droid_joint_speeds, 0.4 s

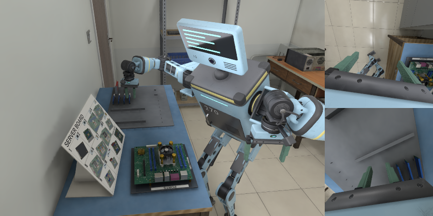R joints 121 106 -80 114 -85 99 -35, 315 -565 97, 0 1 -100, 68 -73 0, 38. L joints 151 75 -88 119 112 -113 93, 380 379 225, -1 0 -100, 71 -71 -1, 110. Torso joints 337. Base. Camera 1036 612 751, -57 -67 -48, -76 65 -1

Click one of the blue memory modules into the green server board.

[0.00, 0.26, -0.14, -0.42, -0.10, -0.12, -1.10, 0.66, 0.00, 0.00, 0.00, 0.00, 0.00, 0.00, 0.00, 0.00, -0.001, 0.000, 0.000, 0.000]
